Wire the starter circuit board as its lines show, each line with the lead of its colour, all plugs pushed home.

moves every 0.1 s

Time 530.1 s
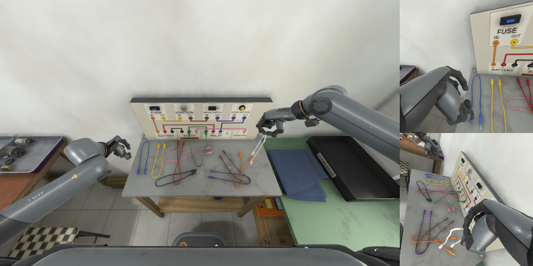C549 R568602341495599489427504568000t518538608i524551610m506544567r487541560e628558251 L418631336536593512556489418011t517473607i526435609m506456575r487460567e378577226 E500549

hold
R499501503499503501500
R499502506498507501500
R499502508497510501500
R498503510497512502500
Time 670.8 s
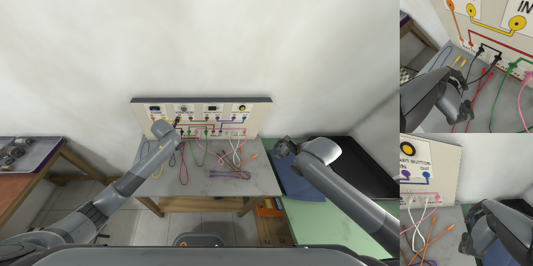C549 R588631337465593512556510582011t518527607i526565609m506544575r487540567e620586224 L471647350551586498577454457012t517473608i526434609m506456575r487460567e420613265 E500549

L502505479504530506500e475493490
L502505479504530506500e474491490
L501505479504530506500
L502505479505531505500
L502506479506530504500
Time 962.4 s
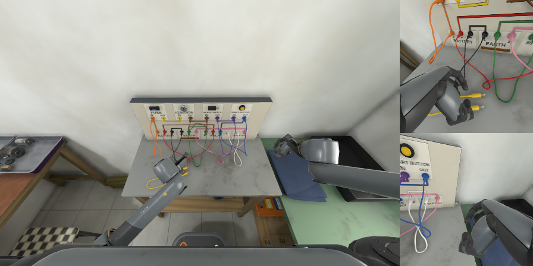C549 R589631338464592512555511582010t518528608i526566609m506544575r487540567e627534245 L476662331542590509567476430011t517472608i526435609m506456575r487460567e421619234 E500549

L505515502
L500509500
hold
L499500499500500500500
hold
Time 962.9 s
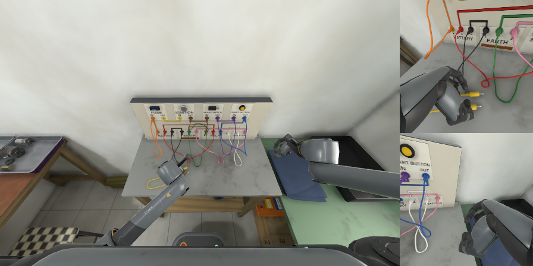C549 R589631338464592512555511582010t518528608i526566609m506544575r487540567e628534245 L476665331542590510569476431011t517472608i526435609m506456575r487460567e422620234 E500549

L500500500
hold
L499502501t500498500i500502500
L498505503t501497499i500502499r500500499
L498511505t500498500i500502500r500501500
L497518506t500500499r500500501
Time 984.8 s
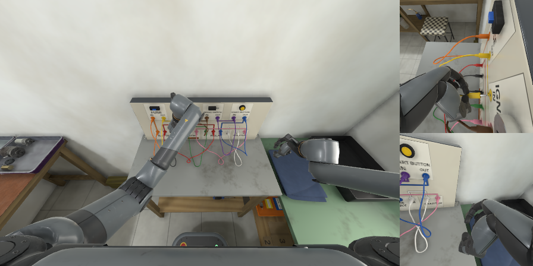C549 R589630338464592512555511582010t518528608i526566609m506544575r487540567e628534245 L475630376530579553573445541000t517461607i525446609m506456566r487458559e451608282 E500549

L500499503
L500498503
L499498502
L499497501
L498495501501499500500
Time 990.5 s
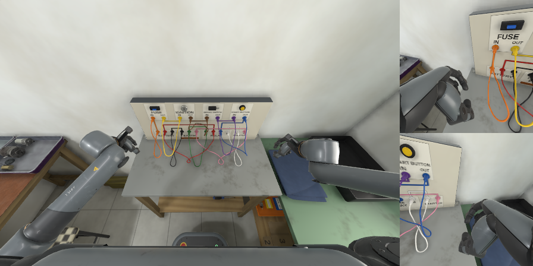C549 R589630338464592512555511583010t518528608i526566609m506544575r487540567e628534245 L424630340537592514564486425011t518472608i526434609m506456575r487460567e393601231 E500549

L479507485503512503500
L486505490502507502500
L493503495
L498501499500501501500
L500500500
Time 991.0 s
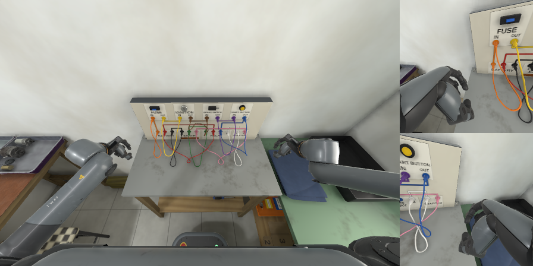C549 R589630338464592512555511582010t518528608i526566609m506544575r487540567e628534245 L419631336535593513557490418011t518472608i526434609m506456575r487460567e390596222 E500549

hold
hold
hold
hold
hold
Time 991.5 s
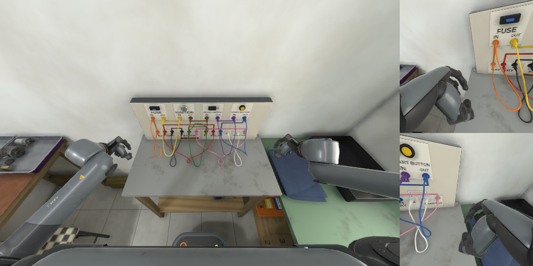C549 R589630338464592512555511582010t518528608i526566609m506544575r487540567e628534245 L419631336535593513557490418011t518472608i526434609m506456575r487460567e390596222 E500549

hold
hold
hold
hold
hold
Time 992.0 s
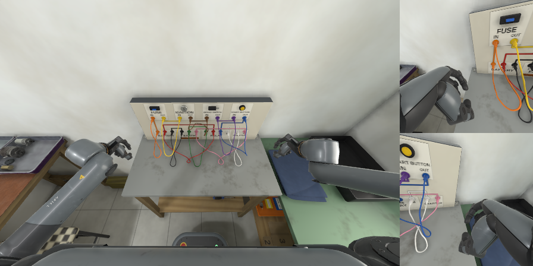C549 R589630338464592512555511582010t518528608i526566609m506544575r487540567e628534245 L419631336535593513557490418011t518472608i526434609m506456575r487460567e390596222 E500549

done
